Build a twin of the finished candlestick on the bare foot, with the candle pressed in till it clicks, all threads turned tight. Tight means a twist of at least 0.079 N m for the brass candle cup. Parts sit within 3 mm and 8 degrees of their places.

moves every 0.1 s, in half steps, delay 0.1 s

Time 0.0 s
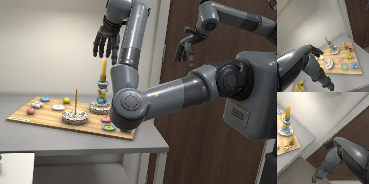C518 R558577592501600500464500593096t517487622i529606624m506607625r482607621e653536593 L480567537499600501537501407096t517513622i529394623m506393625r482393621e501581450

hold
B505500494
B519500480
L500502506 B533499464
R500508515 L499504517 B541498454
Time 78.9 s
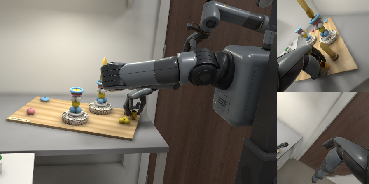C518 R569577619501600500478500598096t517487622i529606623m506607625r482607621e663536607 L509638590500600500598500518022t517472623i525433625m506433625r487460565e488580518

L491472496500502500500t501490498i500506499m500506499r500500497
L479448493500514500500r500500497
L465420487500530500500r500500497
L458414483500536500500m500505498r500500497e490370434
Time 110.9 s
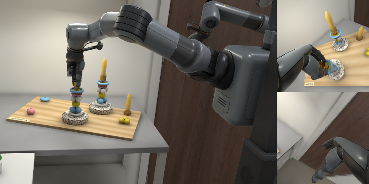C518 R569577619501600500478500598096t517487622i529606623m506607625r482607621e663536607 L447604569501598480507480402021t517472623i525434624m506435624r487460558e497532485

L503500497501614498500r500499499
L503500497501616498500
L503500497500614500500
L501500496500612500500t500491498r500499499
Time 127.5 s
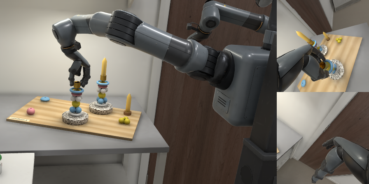C518 R569577619501600500478500598096t517487622i529606623m506607625r482607621e663535607 L447604568490598482447480418036t517479623i526427625m506427624r487460567e492535494

L500500500499394502500
L499500502499398502500
L499500502501400502500
L498500501501402502500
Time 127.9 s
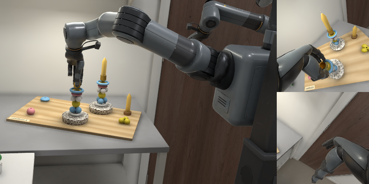C518 R569577619501600500478500598096t517487622i529606623m506607625r482607621e663535607 L447604569507598480532479408036t517479623i526427625m506427624r487460567e499530484

L500500500499402502500
L500500500499398502500
L498500501499394502500e493504512
L498502499499392502500
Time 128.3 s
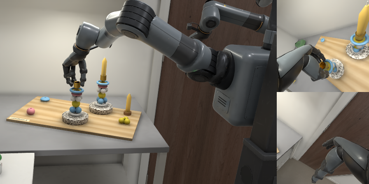C518 R569577619501600500478500598096t517487622i529606623m506607625r482607621e663536607 L447603569518598491587479456036t517479623i526427625m506427624r487460567e499528485

L498500499499392502500
L499500498498394501500
L499500498498392501500
L499500498496392501500
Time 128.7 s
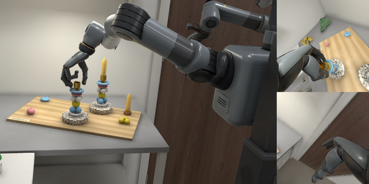C518 R569577619501600500478500598096t517487622i529606623m506607625r482607621e663536607 L447603569519598508592479535036t517479623i526427625m506427624r487460567e494532493

L501500498496398501500
L502500499498434501500
hold
hold
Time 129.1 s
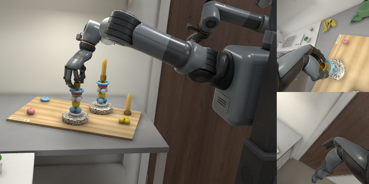C518 R569577620501600500478500598096t517487622i529606623m506607625r482607621e663536607 L446604569511598517557480580036t517479623i526427625m506427624r487460567e491536499

hold
Lt500498500i500503500m500502500
L500502500t500496500i499505500m500505500
L500502500500502500500t500496500i499505500
